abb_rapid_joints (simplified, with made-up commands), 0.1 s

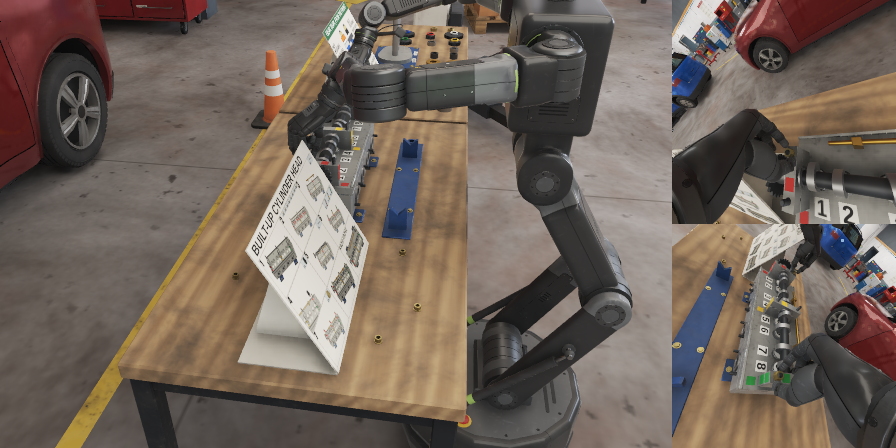R joints 89 67 -103 95 118 -51 -54, 451 -297 189, 0 0 -100, 37 93 0, 8, tips 15 30 124, 16 63 126, 6 44 74, -10 40 66, -22 39 60. L joints 88 24 -102 98 51 -88 108, 515 93 190, 0 0 -100, -88 -48 0, 8, tips 15 -30 124, 15 -63 126, 6 -43 74, -10 -40 66, -21 -39 59. Torso joints 381. Base. Camera 200 1379 860, 16 -82 -55, -98 -18 -1
T_ROB_R: MoveAbsJ [89.2,67.0,-102.6,94.6,118.5,-51.1,-54.1], v10, fine, tool0;
T_ROB_R: g_MoveTo 8.3;
T_ROB_R: Set_thumb [15.0,30.3,124.3];
T_ROB_R: Set_index [15.5,63.2,125.6];
T_ROB_R: Set_middle [6.3,44.0,74.1];
T_ROB_R: Set_ring [-9.7,40.1,65.9];
T_ROB_R: Set_little [-21.7,38.7,59.8];
T_ROB_L: MoveAbsJ [88.4,24.0,-101.7,98.1,50.8,-87.7,107.7], v10, fine, tool0;
T_ROB_L: g_MoveTo 7.7;
T_ROB_L: Set_thumb [15.2,-30.4,124.3];
T_ROB_L: Set_index [15.2,-62.8,125.7];
T_ROB_L: Set_middle [6.2,-43.4,74.2];
T_ROB_L: Set_ring [-9.9,-39.8,65.7];
T_ROB_L: Set_little [-21.1,-38.8,59.4];
Set_torso [381.3];
Set_base [0.0,0.0,0.0];

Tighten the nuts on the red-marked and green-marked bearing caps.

T_ROB_R: MoveAbsJ [86.6,59.7,-98.6,83.1,126.8,-68.8,-80.9], v500, fine, tool0;
T_ROB_R: g_MoveTo 8.2;
T_ROB_R: Set_thumb [15.0,30.4,124.0];
T_ROB_R: Set_index [15.2,63.8,125.4];
T_ROB_R: Set_middle [6.3,44.0,74.3];
T_ROB_R: Set_ring [-9.7,40.0,65.8];
T_ROB_R: Set_little [-21.5,39.2,59.4];
T_ROB_L: MoveAbsJ [86.9,16.5,-99.5,88.2,57.5,-101.4,125.6], v400, fine, tool0;
T_ROB_L: g_MoveTo 7.9;
T_ROB_L: Set_thumb [15.0,-31.1,124.3];
T_ROB_L: Set_index [15.3,-61.7,125.2];
T_ROB_L: Set_middle [6.1,-43.5,74.1];
T_ROB_L: Set_ring [-9.9,-39.7,65.6];
T_ROB_L: Set_little [-20.9,-38.8,59.5];
Set_base [0.1,0.0,0.0];
